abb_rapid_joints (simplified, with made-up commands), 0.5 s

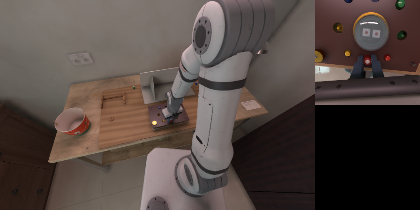R joints -18 20 143 1 17 -12, 363 101 887, 0 0 -100, 49 -87 0, 16. Torso joints 521. Base. Head 5 54. Camera -4 156 1542, 59 5 -81, 8 -100 0
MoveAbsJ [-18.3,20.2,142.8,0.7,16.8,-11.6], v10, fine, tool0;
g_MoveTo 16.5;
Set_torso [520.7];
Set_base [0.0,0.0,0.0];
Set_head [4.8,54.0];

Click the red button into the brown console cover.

MoveAbsJ [-18.4,20.0,142.7,0.6,17.1,-11.5], v10, fine, tool0;
g_MoveTo 33.5;
Set_base [-0.1,0.0,0.0];
Set_head [4.7,54.0];
